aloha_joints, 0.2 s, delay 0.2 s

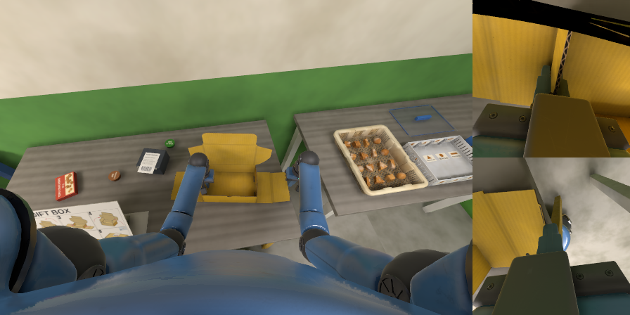R joints 5 10 79 5 -90 -7, 497 -236 810, 0 9 -100, 4 -100 -9, 0. L joints -6 6 82 0 -89 8, 470 176 797, 0 0 -100, 3 -100 0, 6. Torso joints 756. Base. Camera 97 3 1668, 53 3 -85, 6 -100 0
[-0.102, 0.110, 1.438, -0.001, -1.549, 0.136, 0.07, 0.095, 0.182, 1.386, 0.086, -1.576, -0.129, 0.00, 0.756, 0.000, 0.000, 0.000]

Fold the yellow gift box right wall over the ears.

[-0.102, 0.118, 1.416, -0.001, -1.544, 0.136, 0.00, 0.268, 0.220, 1.287, 0.526, -1.608, -0.289, 0.00, 0.756, 0.000, 0.000, 0.000]
